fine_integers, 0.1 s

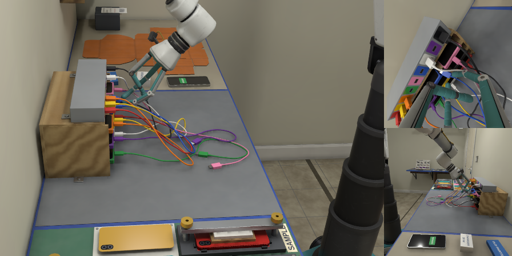R 616 -390 976, 66 -22 -71, -68 23 -70, 48, tips 0 53 154, 16 9 199, -17 10 199. Base. Camera 1068 762 1596, -44 -74 -50, -87 48 5
61614,-39001,97572,-14963,20751,-8490,4830,0,5300,15378,1630,901,19913,-1738,995,19920,0,0,0

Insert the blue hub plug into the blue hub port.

61621,-39192,97418,-15082,20462,-8485,4888,0,5305,15378,1694,913,19910,-1742,1007,19915,0,7,-2
